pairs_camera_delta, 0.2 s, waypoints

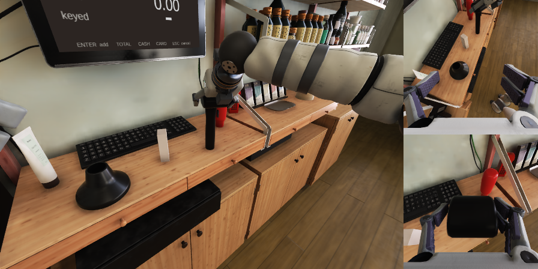R 34 -102 524, -13 17 98, 99 -9 15, 91. L -226 -24 183, 34 32 88, 84 32 -44, 120. Camera 330, 0 -87 -49

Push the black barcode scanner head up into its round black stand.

R: position x=+0 y=-1 z=+0 rotation rx=+0.1 ry=+0.0 rz=+0.0 grip=-27 | L: position x=+0 y=+0 z=+0
